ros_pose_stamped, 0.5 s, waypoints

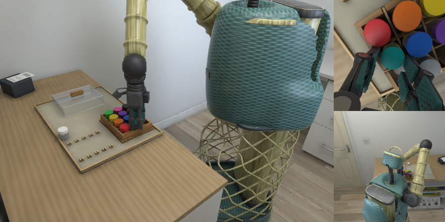R 515 168 65, 0 0 -100, -20 -98 0, 43. Base. Camera 494 992 623, -10 -84 -53, -99 11 2
pose: {position: {x: 0.5154, y: 0.1677, z: 0.0654}, orientation: {x: -0.995, y: 0.102, z: -0.001, w: 0.001}}
gripper: {position: 0.0432}
base: {forward: 0.0000, left: 0.0000, turn_left: 0.000}

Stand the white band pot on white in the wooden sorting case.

pose: {position: {x: 0.5249, y: 0.1681, z: 0.1085}, orientation: {x: -0.995, y: 0.102, z: -0.001, w: 0.002}}
